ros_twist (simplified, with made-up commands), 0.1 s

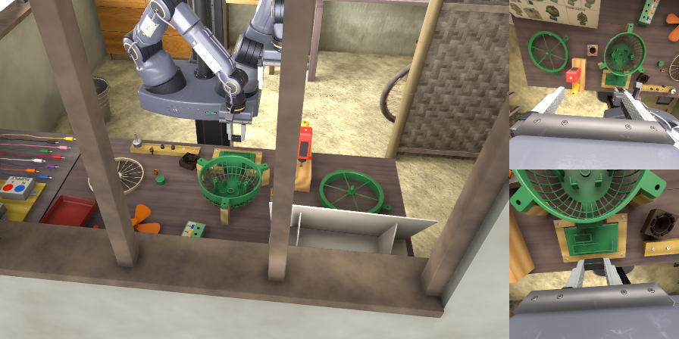R 295 172 110, 0 0 -100, 0 -100 0, 35. L 407 324 401, 0 0 -100, 0 -100 0, 110. Base. Camera 1503 349 1085, -73 -7 -68, -10 99 1

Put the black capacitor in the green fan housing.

right_twist: {linear: {x: 0.006, y: 0.005, z: -0.003}, angular: {x: -0.01, y: 0.02, z: 0.00}}
right_gripper: {position: 0.027}
left_twist: {linear: {x: 0.008, y: 0.006, z: -0.004}, angular: {x: 0.00, y: 0.00, z: 0.00}}
left_gripper: {position: 0.110}
cmd_vel: {linear: {x: 0.134, y: 0.084}, angular: {z: 0.00}}
